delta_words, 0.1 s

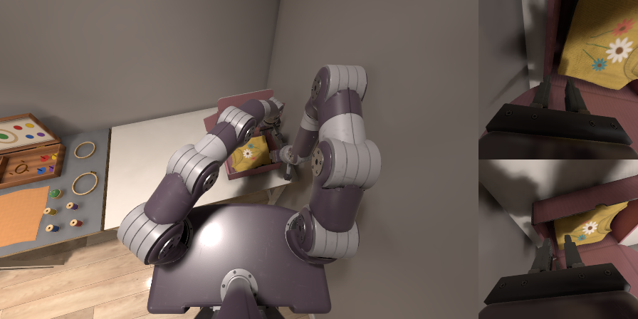R 163 745 418, -19 86 46, -97 -8 -25, 26. L 131 751 557, 2 97 24, -97 7 -24, 30. Base. Head 0 62. Camera 1647, 0 88 47, 100 0 0

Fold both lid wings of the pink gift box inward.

R right 2 up 12 near 3 tipaway 0 L up 13 near 2 tipright 1 B500500500
